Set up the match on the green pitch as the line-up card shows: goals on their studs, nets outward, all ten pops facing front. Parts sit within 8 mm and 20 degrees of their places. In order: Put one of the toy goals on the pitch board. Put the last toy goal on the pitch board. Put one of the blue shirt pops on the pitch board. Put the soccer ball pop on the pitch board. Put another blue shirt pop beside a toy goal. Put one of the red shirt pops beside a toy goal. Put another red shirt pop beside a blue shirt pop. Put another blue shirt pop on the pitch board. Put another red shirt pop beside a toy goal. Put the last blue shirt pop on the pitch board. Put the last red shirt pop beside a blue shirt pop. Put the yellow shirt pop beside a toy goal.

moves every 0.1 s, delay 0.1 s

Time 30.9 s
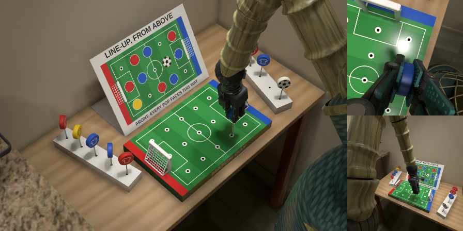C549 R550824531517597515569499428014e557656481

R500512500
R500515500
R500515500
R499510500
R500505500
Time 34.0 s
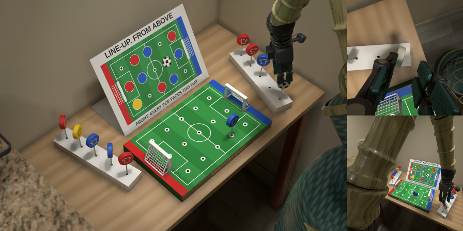C549 R595817570519598501510499400035e590656509

hold
R500499500
hold
hold
hold
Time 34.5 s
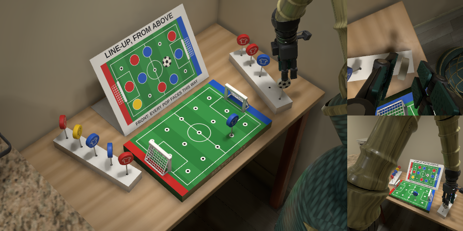C549 R598817573519598501505500400035e591657511

R500506499500500500493
R499512498
R499519499
R499522500
R500523499
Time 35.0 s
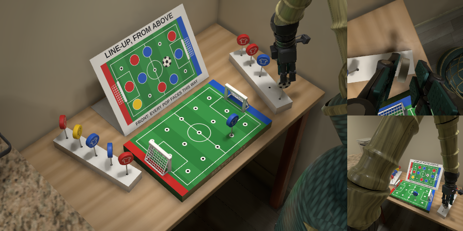C549 R598823573519598501505500400028e588662516

R500520499
R500514499
R500508500
R500503499
hold
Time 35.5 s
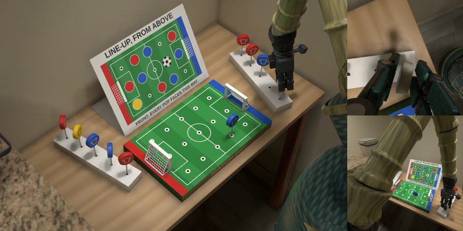C549 R598832573519598501505500400028e586667521

hold
R500500500500500500483
R500500500
hold
hold
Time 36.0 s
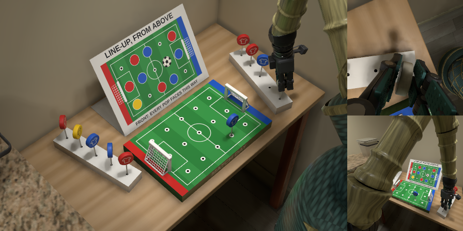C549 R598832573519598501506500400014e586667521

R500497499
R500489499
R499478500e507485486
R499463499500498500500e511476477
R496453498500495499500e513470469
